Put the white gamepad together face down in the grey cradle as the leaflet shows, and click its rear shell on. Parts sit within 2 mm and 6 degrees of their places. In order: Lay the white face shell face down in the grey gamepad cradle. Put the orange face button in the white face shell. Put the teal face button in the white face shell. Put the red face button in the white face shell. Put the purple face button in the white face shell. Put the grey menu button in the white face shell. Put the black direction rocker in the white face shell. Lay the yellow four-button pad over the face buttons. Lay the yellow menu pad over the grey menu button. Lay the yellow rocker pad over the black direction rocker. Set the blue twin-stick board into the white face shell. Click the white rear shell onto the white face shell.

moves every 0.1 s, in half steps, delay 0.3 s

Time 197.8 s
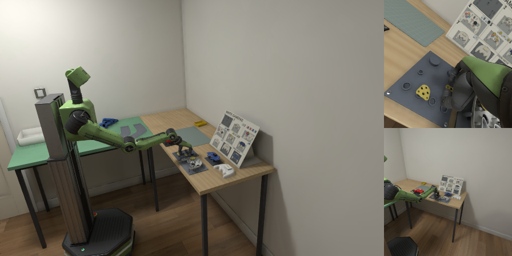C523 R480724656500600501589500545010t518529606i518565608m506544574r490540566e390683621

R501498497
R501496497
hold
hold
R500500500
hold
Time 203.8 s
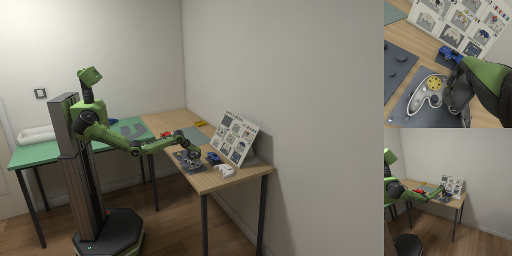C523 R496718627498600502596501529000t517534607i519555608m506544571r490540563e404684608

hold
R501502502498498501500
R501506502
R501508502
R500508500
R500506500
hold
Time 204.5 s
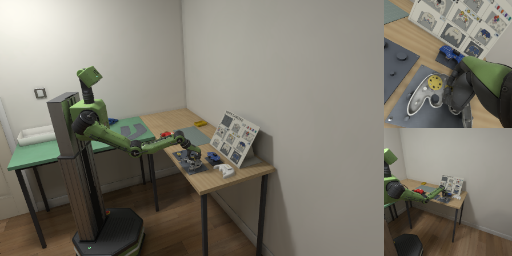C523 R496719627498600501595502530000t517534607i519555608m506544571r490540563e404684608

hold
R500500500
hold
Rt501502499i500499499
Rt500501500i500499500
Rt500499500i500501500
Rt500498500i500502500
Rt500496501i500504500
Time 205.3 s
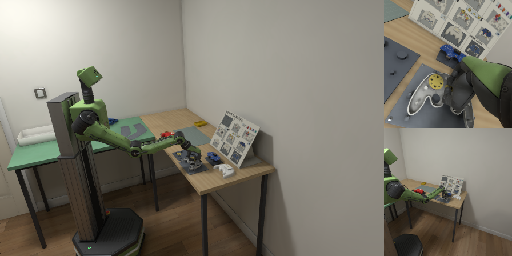C523 R496720627498600501595502530000t517534607i519555608m506544571r490540563e404684608

Rt500498500i499506500m500500501r500500501
Rt500500499m500500502r500500502
hold
Rm500500502r500500502
Rm500500502
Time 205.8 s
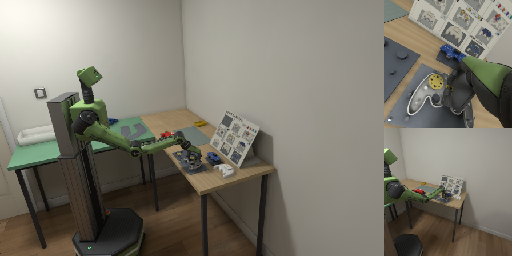C523 R496720627498600501595502530005t517531607i518559608m506544571r490540563e404684608

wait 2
R499488498t500492501i499508499
R502478493500502500500t499487500i499513499
R507472474499506498500t499488500
R515474454499512498500
R522472434499518498500
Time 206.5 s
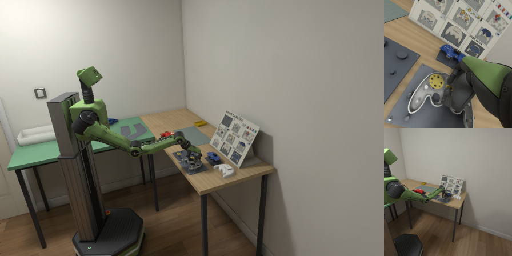C523 R496719627498600501595502530008t517531606i518563608m506544574r490540566e404684608

R524472421499522498500
R524472416499522498500
R525472418499522498500
R523476430499518498500
R517482442500514500500
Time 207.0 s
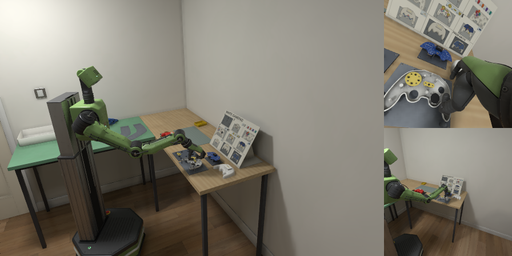C523 R500711613499600501598500517025t516519606i517575607m506544574r490540566e407682601

R511488460500510500500
R507492474500508500500
R503496486
hold
hold
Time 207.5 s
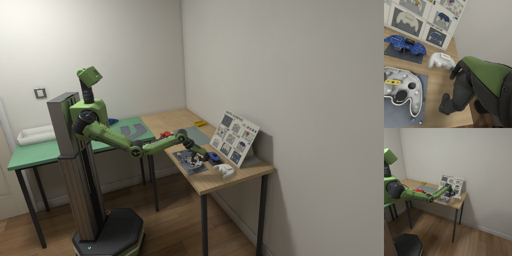C523 R505706596500600500600500501025t516519606i517575607m506544574r490540566e411677593

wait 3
B500500503
R500500500 B500500508
B500500515
B500500521
R501500502 B500500526
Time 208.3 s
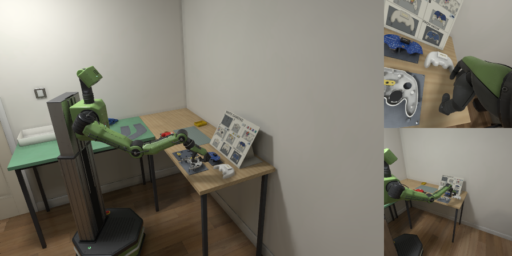C523 R506705594500600500600500500025t516519606i517575607m506544574r490540566e411676592

B500500531
B500500537
R501500502 B500500542
B500500547
B500500552
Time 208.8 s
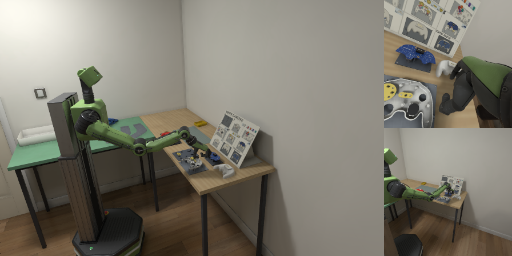C523 R509705610500600500600500508025t516519606i517575607m506544574r490540566e414676600

B500500557
R501498502 B500500561
B500500564
R499500503 B500500567
B500500571
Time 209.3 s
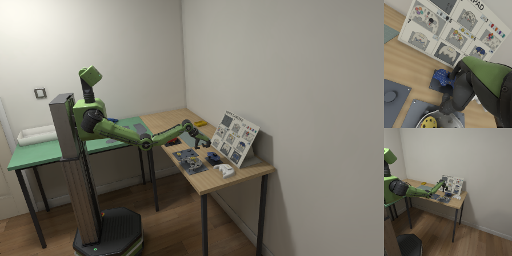C523 R510705645500600501596500527025t516519606i517575607m506544574r490540566e420676618

B500500574
B499500577
B499500580
B500500582
B500500583
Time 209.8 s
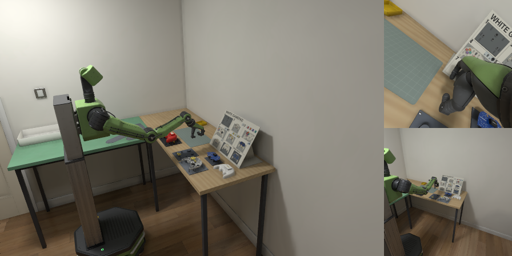C523 R501705695500600501586500551025t516519606i517575607m506544574r490540566e421676644

B500500584
B500500585
R498498501 B500500584
B500500584
B500500584
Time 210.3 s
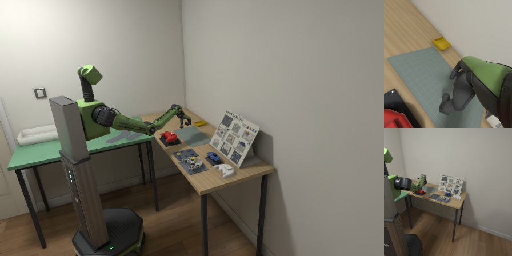C523 R474705747500600500566500575025t516519606i517575607m506544574r490540566e413676674

B500500584
B500500582
B500500580
B500500577
B500500575
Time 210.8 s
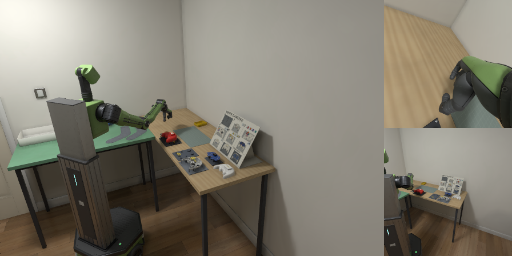C523 R430705790499600500538500592025t516519606i517575607m506544574r490540566e396676701

B500500572
B500500569
B500500565
B500500562
B500500558
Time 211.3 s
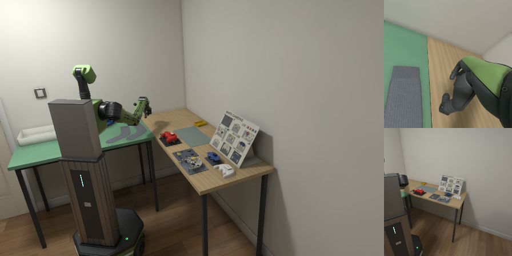C523 R381705815499600500510500600025t516519606i517575607m506544574r490540566e374676720

R500500500 B500500553
R502500499 B500500548
B500500543
B500500537
B500500532
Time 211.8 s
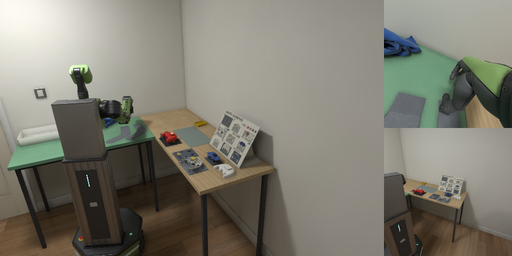C523 R338705824499600500487500599025t516519606i517575607m506544574r490540566e353676730

B500500527
B500500522
R502500499 B500500516
B500500510
hold
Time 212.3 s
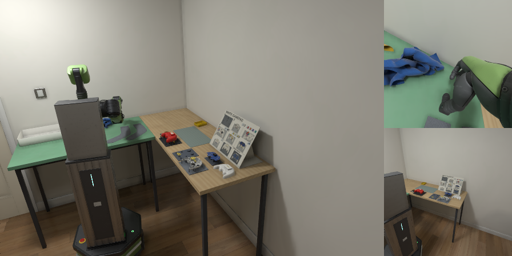C523 R312705824500600500473500596025t516519606i517575607m506544574r490540566e340676733

B496500501
B489500500
B481500500
B473500500
B465500500
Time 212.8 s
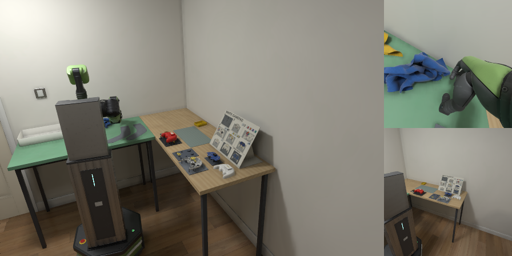C523 R306705824500600500470500595025t516519606i517575607m506544574r490540566e337676733

B458500500
B453500500
B447500500
B442500500
R501498497 B437500500
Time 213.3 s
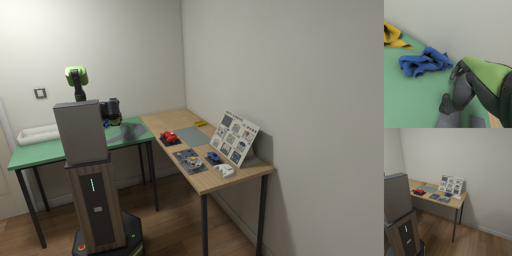C523 R310705808500600500470500595025t516519606i517575607m506544574r490540566e341676718

B434500500
B432500500
B431500500
B430500500
B430500500
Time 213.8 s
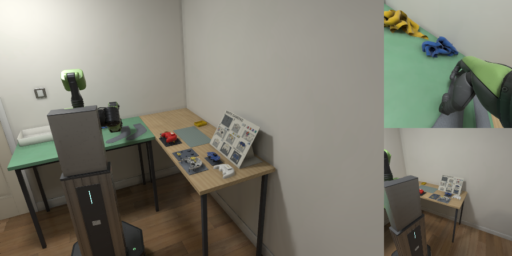C523 R319705776500600500470500595025t516519606i517575607m506544574r490540566e350676686

B432500500
B435500500
B439500500
B442500500
B447500500
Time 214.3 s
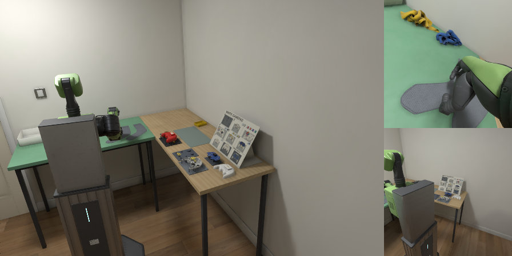C523 R329705739500600500470500595025t516519606i517575607m506544574r490540566e360676649

B453500500
B460500500
B467500500
B474500500
B482500500
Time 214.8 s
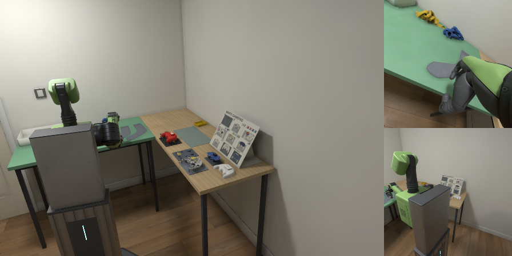C523 R337705709500600500470500595025t516519606i517575607m506544574r490540566e368676620

B491500500
B497500498
B500500490
B501500477
R504498499 B500500464
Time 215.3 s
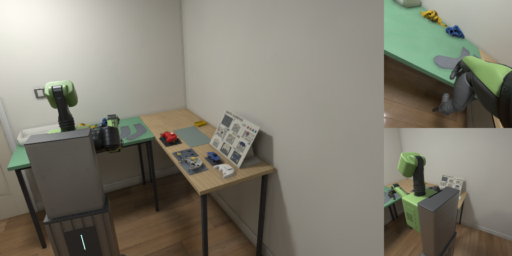C523 R341705697500600500470499595025t516519606i517575607m506544574r490540566e371676608

B500500454
B500500445
R500500500 B500500437
B500500431
B500500427
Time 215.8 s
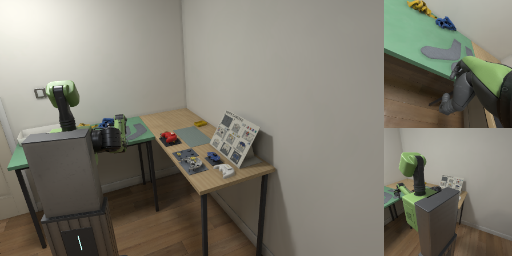C523 R359705698500600500480500598025t516519606i517575607m506544574r490540566e381676606

R502498499500500500500 B500500425
B500500424
B500500426
B500500430
R499500498 B500500436
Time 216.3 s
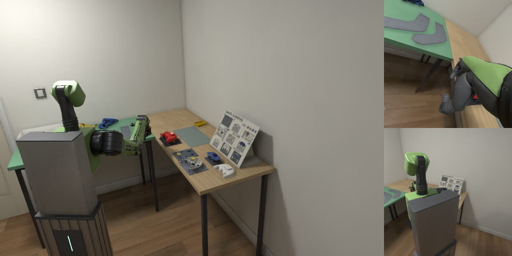C523 R409705690500600500506500600025t516519606i517575607m506544574r490540566e405676596

B500500443
B500500452
R499500503 B500500463
B500500474
B500500487
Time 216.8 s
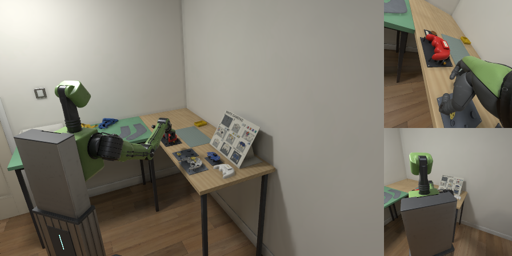C523 R450705673500600500530500595025t516519606i517575607m506544574r490540566e426676580

R498500501
hold
hold
R500500500
hold
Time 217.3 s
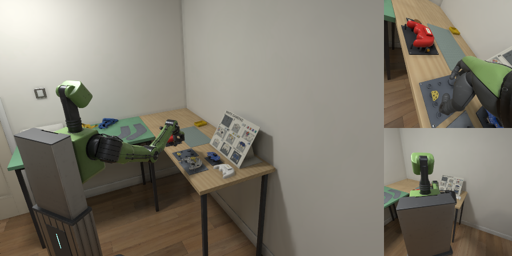C523 R467705662500600500540500592025t516519606i517575607m506544574r490540566e432676574

hold
R500512500
R502526499
R506542498
R506554498
R504562499
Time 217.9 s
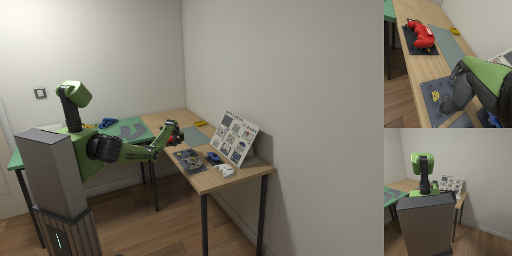C523 R466706662500600500539500592025t516519606i517575607m506544574r490540566e431676574

R502560499
R501548497500500500500
R502534499
R500522500
R500514500
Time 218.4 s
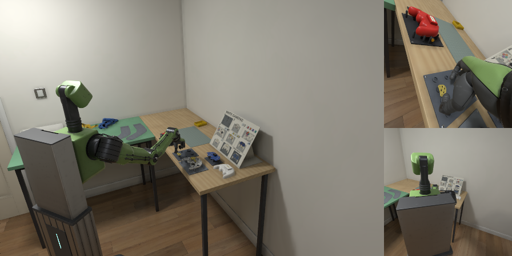C523 R467721662500600500540500592025t516519606i517575607m506544574r490540566e431679572

R500508500
hold
hold
Rt500504500i500496500
Ri500495500
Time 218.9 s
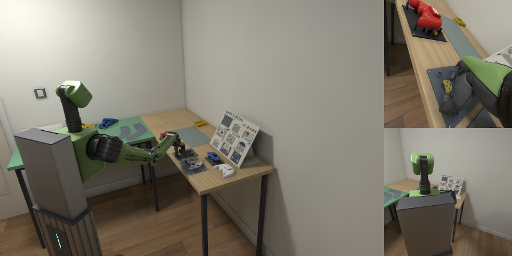C523 R468727662500600500540500592025t516519606i517575607m506544574r490540566e431680572

hold
Ri500495500
Rt500501500i500495500
Rt501503500i501495500
Rt501503500i501495500
Rt500499500i500499500
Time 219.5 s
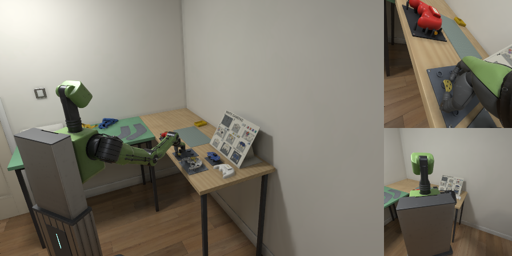C523 R468727662500600500540500592019t516523606i517569607m506544574r490540566e431680572

Rt500500499i500499499m500500499r500500499
Rm500500498r500500498
Rt500502500i500498500m500500497
Ri500498500r500500498
Rm500500498
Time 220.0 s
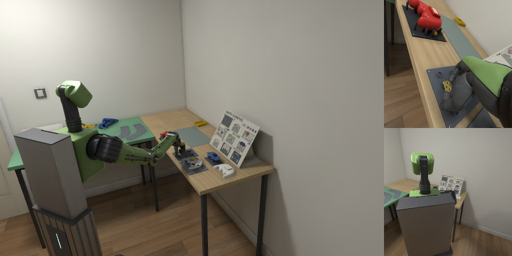C523 R468727662500600500540500592017t517523606i517566608m506544574r490540566e431680572

R500500500
R501488502
R501474504
R502456506
R502444506
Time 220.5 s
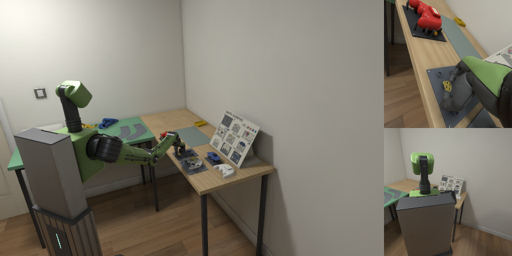C523 R468726662500600500540500592016t517525607i517566608m507544571r490540563e431680572

R502428506
R503414503
R505402496498502501500
R513404484497506503500
R534432466496518506500
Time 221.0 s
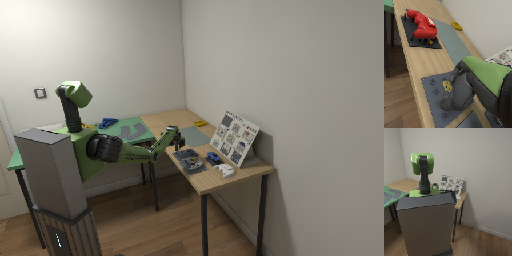C523 R468714663500600500540500592016t517525607i517566608m507544570r490540563e432677574

R556466451493528509500
R567498445492532512500
R569516444491534510500
R567526441491534510500
R569526438492534507500
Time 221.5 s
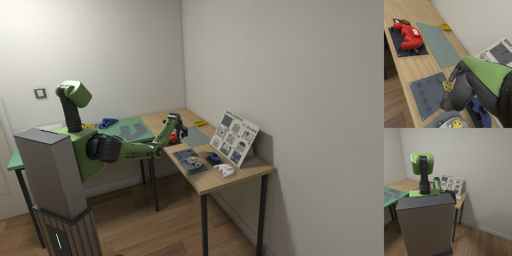C523 R475694656496600497551505586016t517525607i517566608m507544570r490540563e438671574

R568524436492534507500
R566522437492534507500
R563520436494534507500
R562518432493534505500
R561516430493536505500
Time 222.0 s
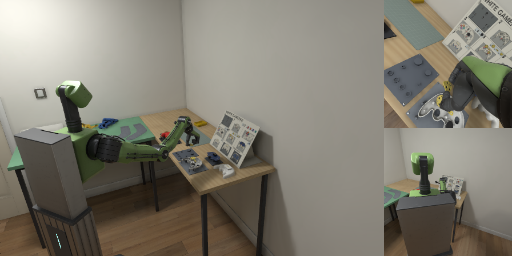C523 R493699640485599493575516564016t517525607i517566608m507544570r490540563e448672567

R559514429495536504500
R556512428494534502500
R555510426494534502500
R554508427494536502500
R551506425494536502500
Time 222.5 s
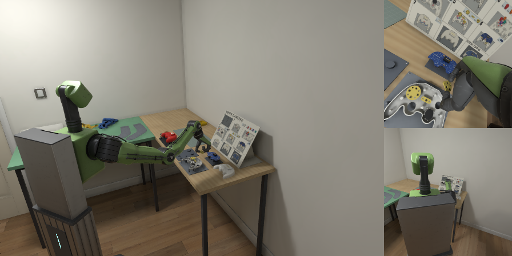C523 R510704622477597493591523535016t517525607i517566608m507544570r490540563e457672559

R548504424496536500500
R548502422496536500500
R546500423496534500500
R544496424495534498500
R541496421495536498500
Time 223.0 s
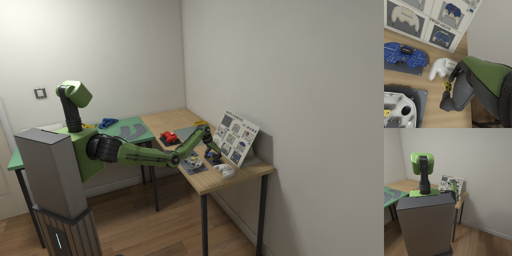C523 R524706602474597497597526501016t517525607i517566608m507544570r490540563e465672549

R541494421497536497500
R538492419496536495500
R536490420496534495500
R534488419496534495500
R532486420496534495500
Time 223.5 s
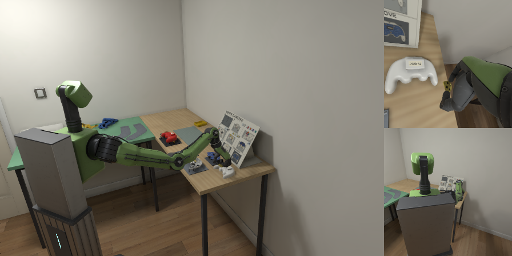C523 R537705581475597502592524468016t517525607i517566608m507544570r490540563e472670539

R529484419495536493500
R527484419495536493500
R526480420495534491500
R523478419495534491500
R521476419495534491500
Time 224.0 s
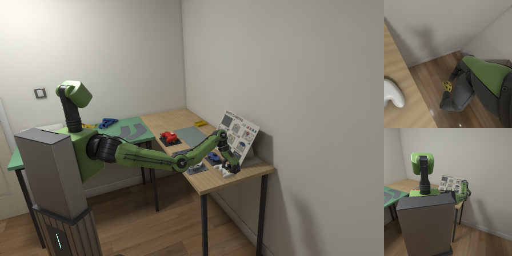C523 R546702559482598506577518438016t517525607i517566608m507544570r490540563e477667529

R519476420495534491500
R517476421496534489500
R515478422496534489500
R514488422494534489500
R509504428495532491500
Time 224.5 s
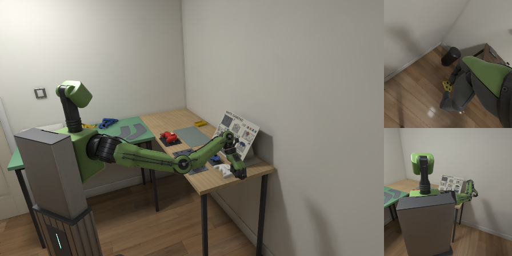C523 R554696537492599506553510416016t517525607i517566608m507544570r490540563e481663519

R505538451494522496500
R500566477496512500500
R495570491496506501500
R492558496496504501500
R493542498
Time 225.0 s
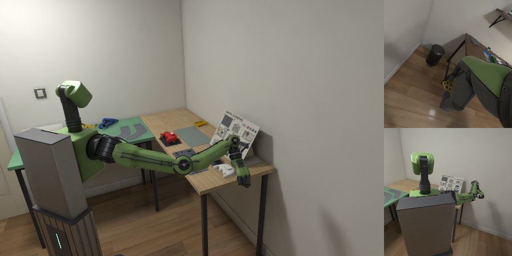C523 R557697518502600502527502404016t517525607i517566608m507544570r490540563e482660511

R496526500
R498512501501500502500
hold
hold
hold
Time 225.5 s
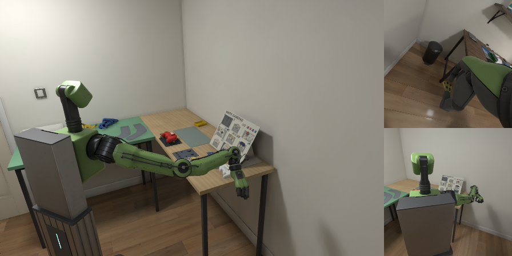C523 R556711516500600500524500403016t517525607i517566608m507544570r490540563e481665513

B500500502
B501500510
B503500521
B504500533
R498500505 B505500543
B506500551
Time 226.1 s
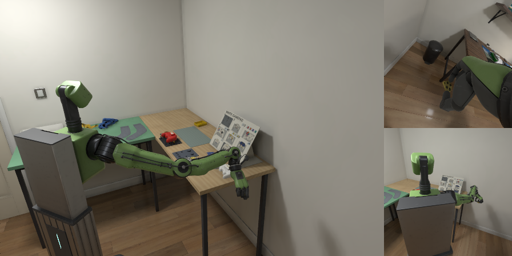C523 R556711518500600500525500403016t517525607i517566608m507544570r490540563e481665514

B508500559
R499498503 B508500566
B509501571
B509501575
B510501577
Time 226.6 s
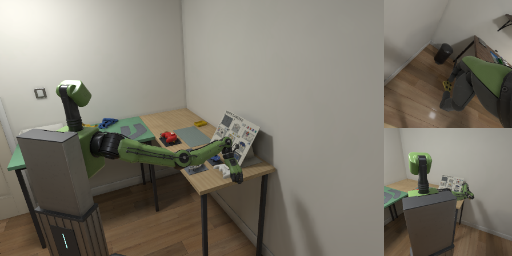C523 R552711555500600500541500409016t517525607i517566608m507544570r490540563e479665538

R498500501 B510501578
B510501577
B509501575
B508501570
B508501565
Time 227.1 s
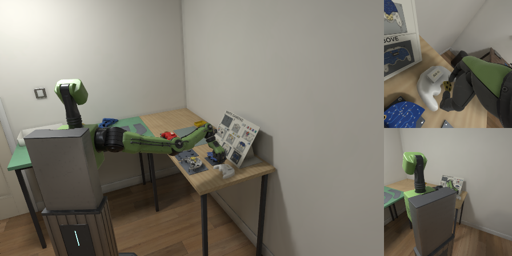C523 R533711615500600500565500424016t517525607i517566608m507544570r490540563e467665577

B508501558
B506500550
R502500499 B505500541
R503498497 B504500531
B503500521
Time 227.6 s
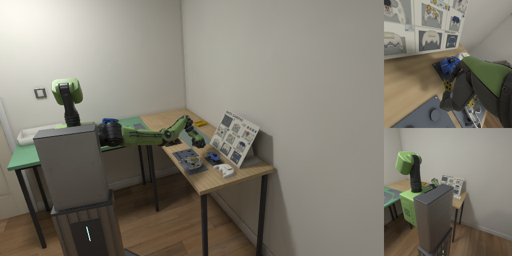C523 R500711661500600500583500444016t517525607i517566608m507544570r490540563e447665608

R502500499 B501500510
R504500499
hold
hold
hold
